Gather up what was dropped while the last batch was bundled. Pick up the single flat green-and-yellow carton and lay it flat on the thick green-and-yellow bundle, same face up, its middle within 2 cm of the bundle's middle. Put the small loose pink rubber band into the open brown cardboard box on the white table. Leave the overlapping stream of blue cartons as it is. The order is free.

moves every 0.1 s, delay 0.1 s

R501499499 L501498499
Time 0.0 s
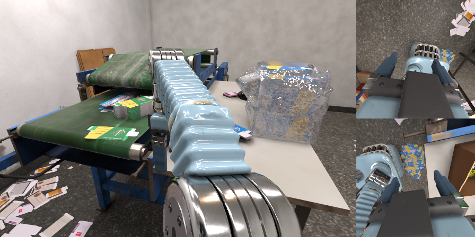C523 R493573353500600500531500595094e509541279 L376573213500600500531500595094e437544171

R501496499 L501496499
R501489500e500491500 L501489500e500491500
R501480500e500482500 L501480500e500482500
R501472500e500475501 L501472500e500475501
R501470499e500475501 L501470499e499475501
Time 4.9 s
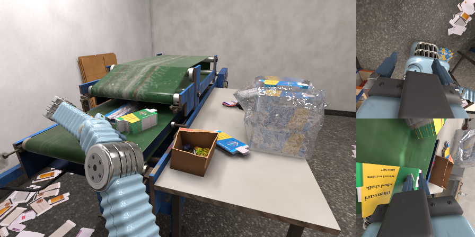C523 R447592405570565529561424524018e465564335 L376573213500600500531500595094e437544171

R499500493
R497500488
R495500484
R494500481
R494500482
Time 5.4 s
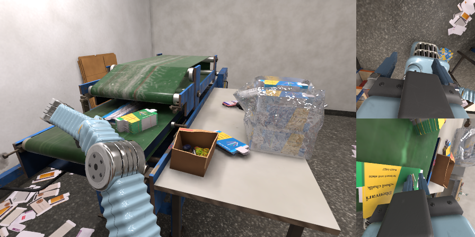C523 R446593402570565529561424524017e466562333 L376573213500600500531500595094e437544171

R495500484
R497500487
hold
hold
R500500498
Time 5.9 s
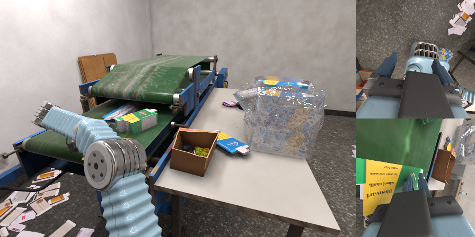C523 R444593396570565529560424524018e467560331 L376573213500600500531500595094e437544171

R500500498
hold
R499495497
R498485497500500500500
R489481493501500496500e479503491
R475485487504500490500e458507481
R461493481506500485500e441514472
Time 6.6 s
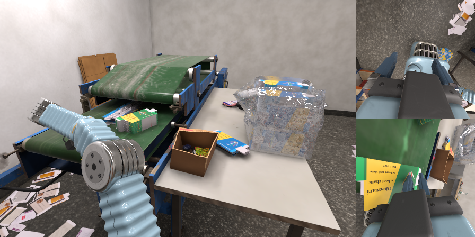C523 R442589395571564529560423524018e464560330 L376573213500600500531500595094e437544171

R455496477507500482500e433523468
R455497477508500482500e431533466 L501499499
R457498477508500482500e434542467
R461501479508500482500e441549471
R468507483509500479500e453548477
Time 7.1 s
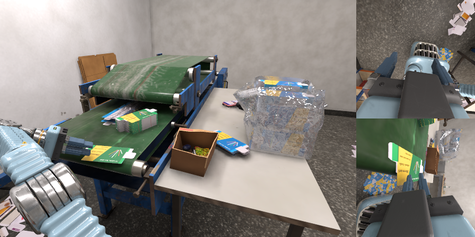C523 R423588385585540535537409515018e436572316 L376573213500600500531500595094e438544171

R480514490510500478500
R495517497509500479500
R508515502507500483500
R517509506504500489500
R521503507
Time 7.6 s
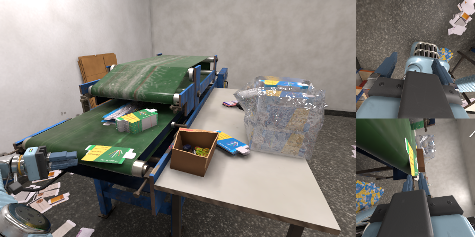C523 R415594381592506538506400502018e421586307 L376573213500600500531500595094e438544171

R521499508501500499500
R516498506
R509499503500500500500
hold
hold
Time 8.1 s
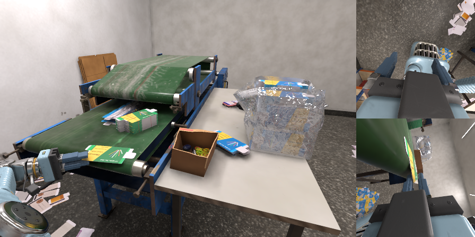C523 R422595384592501538501400500018e423582305 L376573213500600500531500595094e438544171

R501498500
hold
hold
hold
R501499500
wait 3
R501498500500500500482
hold
hold
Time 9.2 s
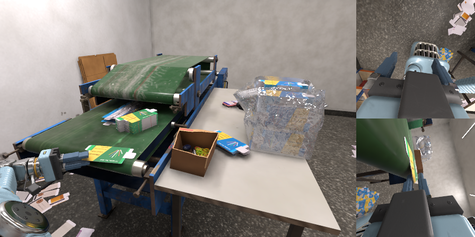C523 R423596385592501538501400500018e423582305 L376573213500600500531500595094e438544171

hold
Re496505498
Re491511492
Re486517488
Re485520486
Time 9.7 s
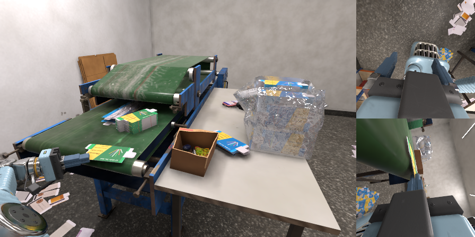C523 R423595385593501538501400500000e422583304 L376573213500600500531500595094e438544171

Re485523487
Re485525488
Re486527490
Re487528492
Re488530495
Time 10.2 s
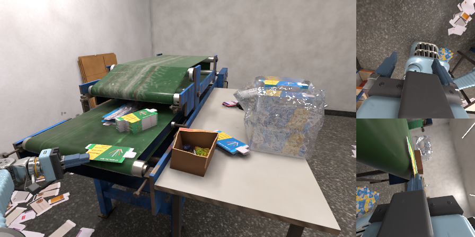C523 R423595385593501538501400500000e416594298 L376573213500600500531500595094e438544171

Re490529497
Re492529498
R501491500
R502480502500499499500
R509470509500493500500
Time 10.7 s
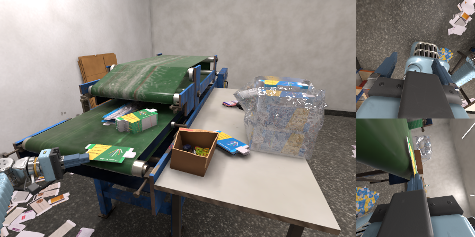C523 R423595385592501538501400500000e411605296 L376573213500600500531500595094e438544171

R517466520500485500500
R524465528500478500500
R526468532500475500500
R526474533500474500500
R525480534500474500500
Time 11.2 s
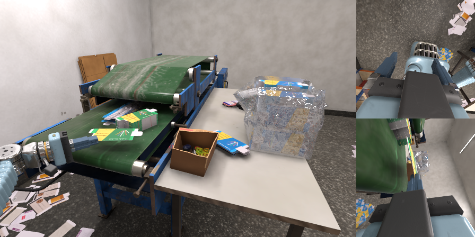C523 R430581394581501558501400501000e414595288 L376573213500600500531500595094e438544171

R525486533499474500500
R525490533499473500500
R525495532499473501500
R524497532500473501500
R524500531499474500500
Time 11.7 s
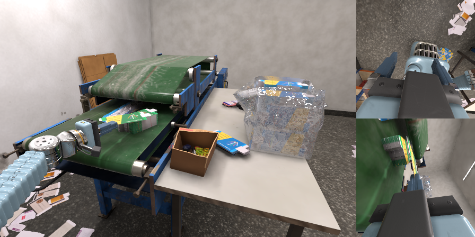C523 R441574410551502586501400502000e419582281 L376573213500600500531500595094e438544171

R525500531499473500500
R524501530499474500500e521473524
R524500530500474501500
R524501529500474500500
R524501528499474500500
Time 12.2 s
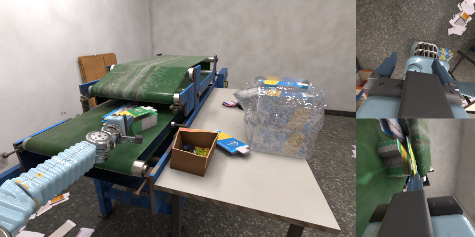C523 R452574425512503599500400503000e428571289 L376573213500600500531500595094e438544171

R520501523499477500500
R516500517500483501500
R509499509500489501500
hold
hold
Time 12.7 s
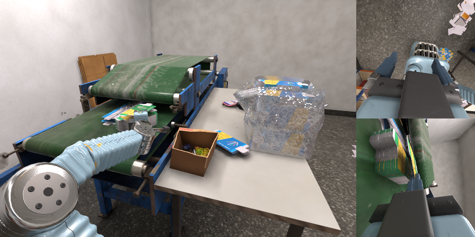C523 R460575435481504598499400503000e445558303 L376573213500600500531500595094e437544171

hold
hold
R501506500
R501512500
R501515500
R500511499500500500500
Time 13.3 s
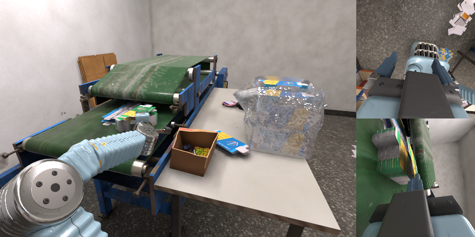C523 R460577435479504598499400504000e445558305 L376573213500600500531500595094e437544171

R500506499
hold
hold
hold
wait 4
R500498499500500500520
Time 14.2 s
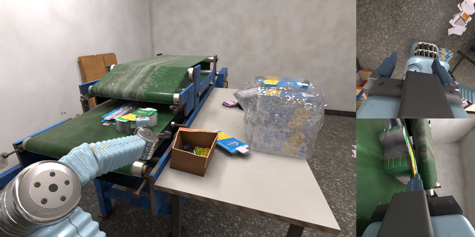C523 R460581435479504598499400504000e444560306 L376573213500600500531500595094e437544171

hold
hold
R501498499
R500498494
R499497485
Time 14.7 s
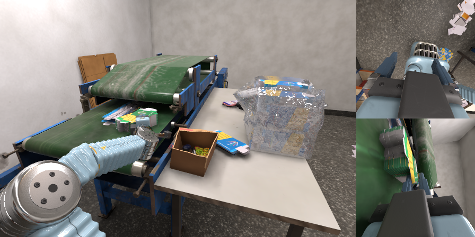C523 R460581435479504598499400504020e444560306 L376573213500600500531500595094e437544171

R497497475
R495496469
R496492469496500499500
R499486470490500498500
R503482475486500497500
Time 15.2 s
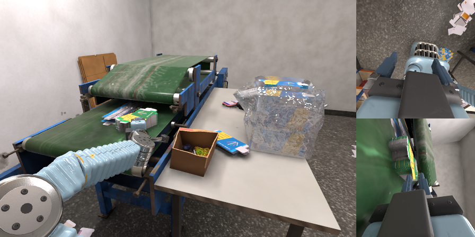C523 R458579423479507597498400507020e442558295 L376573213500600500531500595094e437544171

R505483481487500498500e543471472
R504488489491500498500e534481483
hold
R501497499
hold
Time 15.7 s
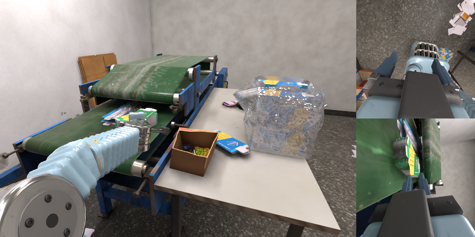C523 R459574417479522595495403522020e457547283 L376573213500600500531500595094e437544171

hold
R504501499494501501517
R507502499488503501500e534486500
R510502500485504501500
R511500500485505500500
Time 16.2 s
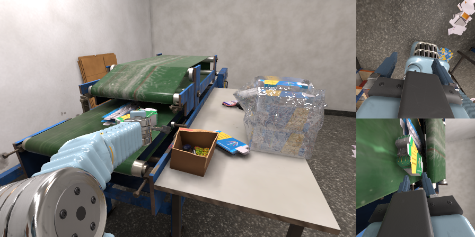C523 R461575417481531593497405531037e464544283 L376573213500600500531500595094e437544171

R512503500484506500500e471512512
R513505498481507501500
R517507498476508502500
R520507497471510502500
R522508497468511501500
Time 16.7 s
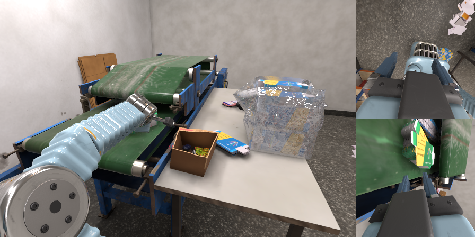C523 R467577417489558581502419559037e456548290 L376573213500600500531500595094e437544171

R522508496468511501500
R522509495468510502500
R522509495469510502500
R522509495469510502500
R523509494470510502500
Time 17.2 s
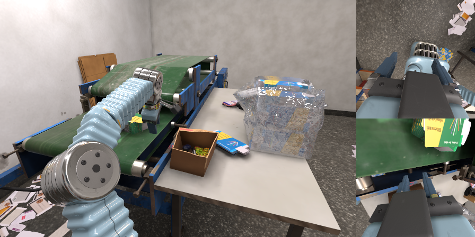C523 R476582415499588547515454587037e458554314 L376573213500600500531500595094e437544171

R523511494471509502500
R521512495475508502500
R518512496481506502500
R513510497488504502500
R507505497494501502500
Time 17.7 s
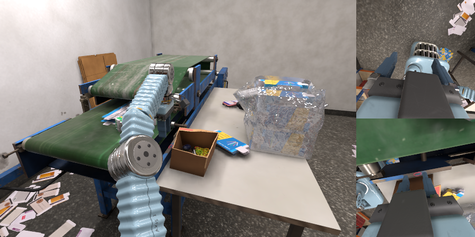C523 R486588413501600503530496595037e474565339 L376573213500600500531500595094e437544171

hold
hold
R500498500500500500500
hold
hold
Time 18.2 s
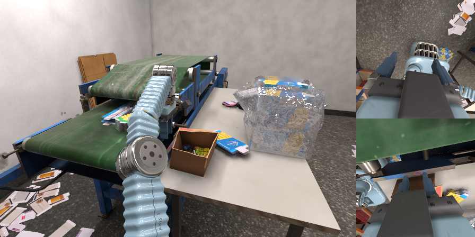C523 R487589413500600500530500595037e477567343 L376573213500600500531500595094e437544171

hold
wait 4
R503505499
R506513499
R507519500e489494491
R508520500
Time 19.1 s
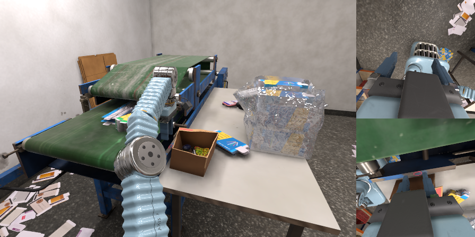C523 R488591413500600500530500595037e476567342 L376573213500600500531500595094e437544171

R507520500
R506519500
R504514500
R503508499
R501503499
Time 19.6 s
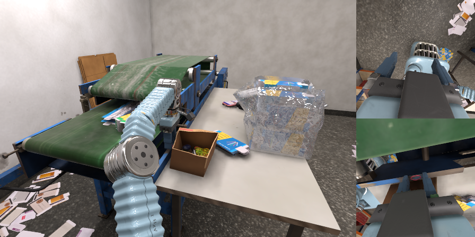C523 R491601413500600500530500595037e472566339 L376573213500600500531500595094e437544171

hold
hold
R500499499500500500469
hold
hold
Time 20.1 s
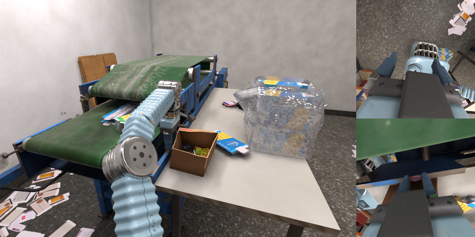C523 R491602413500600500530500595028e472566339 L376573213500600500531500595094e437544171

hold
hold
hold
R500498500
R499491500
R497482501502500500500
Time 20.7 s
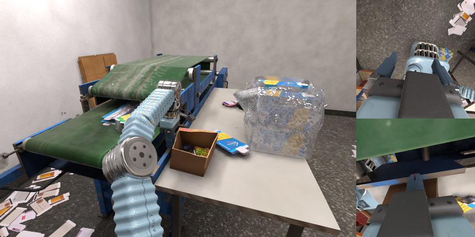C523 R491602413500600500530500595003e471566339 L376573213500600500531500595094e437544171

R497469500505500500500
R498459499509500501500
R504452496512499500500
R511453492514499500500
R525466484512497498500
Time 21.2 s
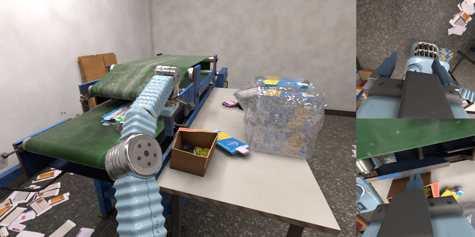C523 R491586413500599512530489595003e475562336 L376573213500600500531500595094e437544171

R538484477509496497500e497475464
R545497473507495496500e491481467
R543505474506496496500e489488473
R532515479504497497500
R520525486502498498500
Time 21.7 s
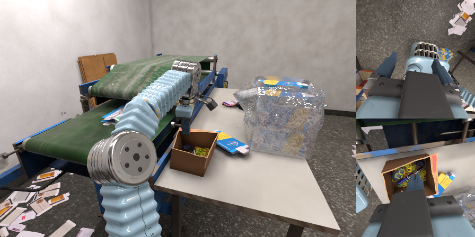C523 R508582403503597526523474594003e473552322 L376573213500600500531500595094e437544171

R509532493501499499500
R504533497
R501528499
R500521499
R500510499
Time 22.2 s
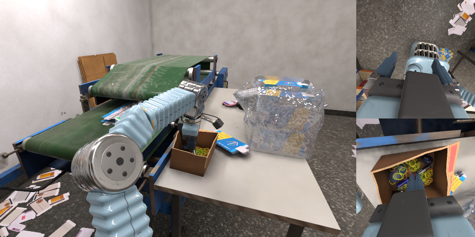C523 R511596401503596527522473594003e468552318 L376573213500600500531500595094e437544171

hold
hold
hold
R501499499500500500537
hold
hold
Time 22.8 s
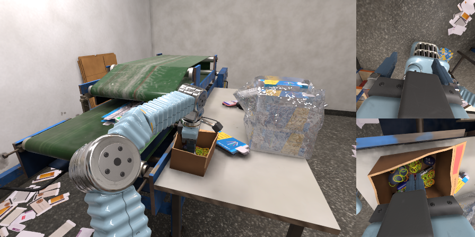C523 R511598401504596527521473594013e467552318 L376573213500600500531500595094e437544171

hold
hold
hold
R500492499
R500482499
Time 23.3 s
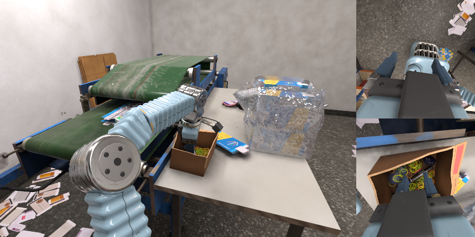C523 R511598401504596527521473594040e467552318 L376573213500600500531500595094e437544171

R501468499e509496499
R501458499e514495500
R500452496e515495500
R498452492e513496500
R497458490e511497499
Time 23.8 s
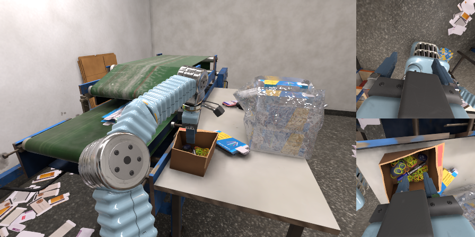C523 R511582400504596527521472594040e471551318 L376573213500600500531500595094e437544171

R498469491e509497499
R499480494
hold
R500496498
hold
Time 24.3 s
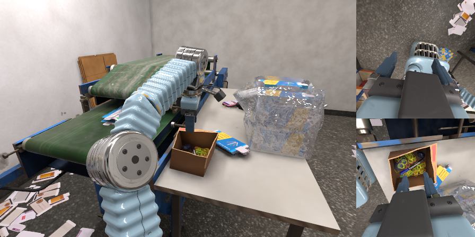C523 R510571398504596527521473594040e475550318 L376573213500600500531500595094e437544171

hold
hold
hold
hold
hold
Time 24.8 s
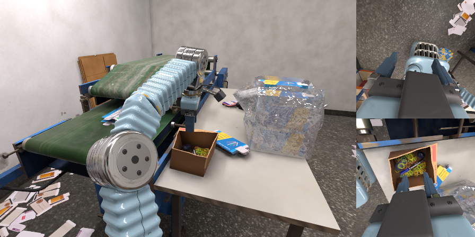C523 R510571398504596527521473594040e475550318 L376573213500600500531500595094e437544171

hold
hold
hold
hold
hold
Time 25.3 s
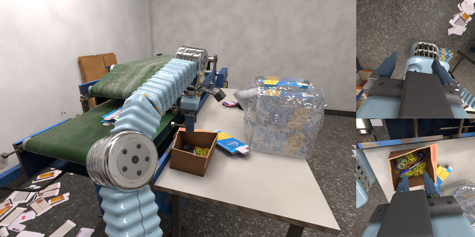C523 R510571398504596527521473594040e475550318 L376573213500600500531500595094e437544171

done
